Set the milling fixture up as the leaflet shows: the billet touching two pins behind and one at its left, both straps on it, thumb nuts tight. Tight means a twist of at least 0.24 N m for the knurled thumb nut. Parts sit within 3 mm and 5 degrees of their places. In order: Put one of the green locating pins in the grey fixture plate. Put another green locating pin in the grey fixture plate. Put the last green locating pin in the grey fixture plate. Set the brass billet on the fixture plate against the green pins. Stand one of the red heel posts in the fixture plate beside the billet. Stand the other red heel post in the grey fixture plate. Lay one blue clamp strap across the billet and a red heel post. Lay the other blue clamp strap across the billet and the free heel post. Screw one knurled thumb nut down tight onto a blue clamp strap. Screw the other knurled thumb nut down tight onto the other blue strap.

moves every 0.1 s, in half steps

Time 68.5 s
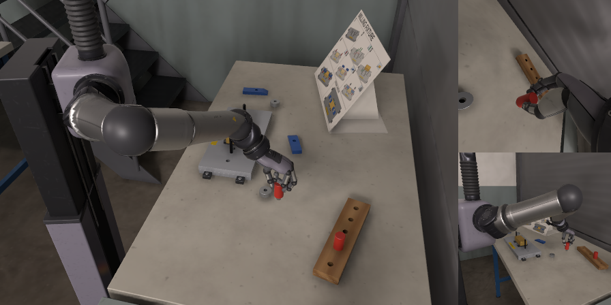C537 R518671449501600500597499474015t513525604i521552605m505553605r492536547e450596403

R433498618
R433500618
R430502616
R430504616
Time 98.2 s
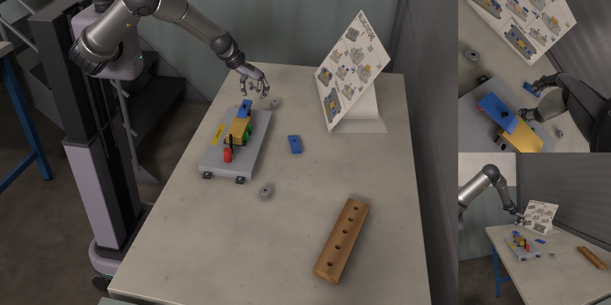C537 R511664548500600500598500481042t513512604i520567606m506566606r492534554e440575515

R604502422500476500500e523556454
R605522421500476500500r500500501e534574457
R602542423499476498500e540588465
R593562432499478498500
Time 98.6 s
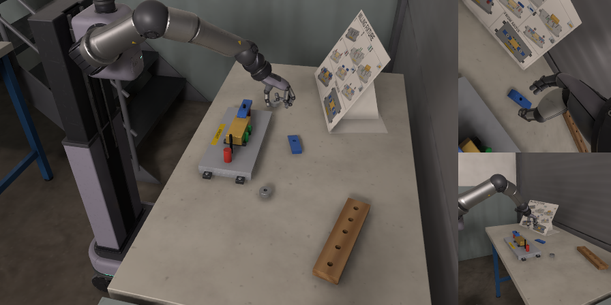C537 R529669535499600500600501495042t513512604i520566606m506566606r492534555e445587507

R578580443499480498500
R562588454499484498500
R540584470499490498500
R521572484499494498500
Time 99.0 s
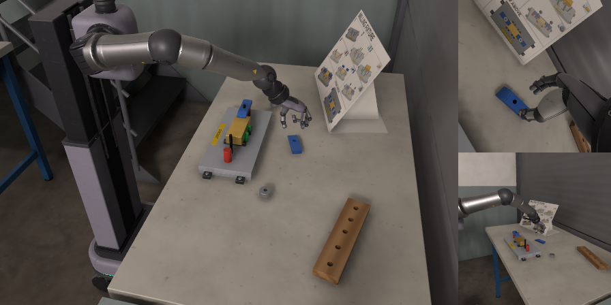C537 R539681527499600500600501503042t513512604i520566606m506566606r492534555e452604505

R510556497
R503540501
R501524502
hold
